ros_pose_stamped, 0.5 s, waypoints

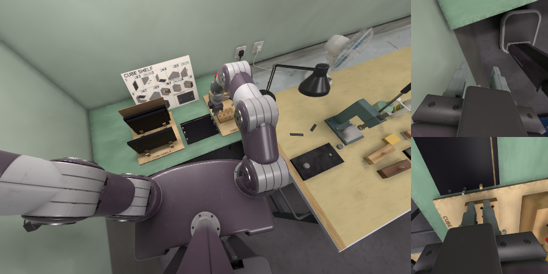R 523 -166 903, 1 0 -100, 98 20 1, 16. L 124 436 1124, -1 0 -100, -26 -96 0, 45. Base. Camera 1 -8 1713, 41 -8 -91, -18 -98 0
right_pose: {position: {x: 0.5226, y: -0.1661, z: 0.9028}, orientation: {x: 0.631, y: 0.776, z: 0.005, w: 0.004}}
right_gripper: {position: 0.0163}
left_pose: {position: {x: 0.1238, y: 0.4357, z: 1.1237}, orientation: {x: -0.991, y: 0.133, z: 0.003, w: 0.001}}
left_gripper: {position: 0.0455}
base: {forward: 0.0000, left: 0.0000, turn_left: 0.000}

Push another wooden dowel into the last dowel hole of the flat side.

right_pose: {position: {x: 0.5059, y: -0.2410, z: 0.8895}, orientation: {x: 0.631, y: 0.776, z: 0.003, w: 0.001}}
right_gripper: {position: 0.0133}
left_pose: {position: {x: 0.1245, y: 0.4339, z: 1.1245}, orientation: {x: -0.991, y: 0.133, z: 0.003, w: 0.001}}
base: {forward: -0.0001, left: -0.0001, turn_left: 0.000}
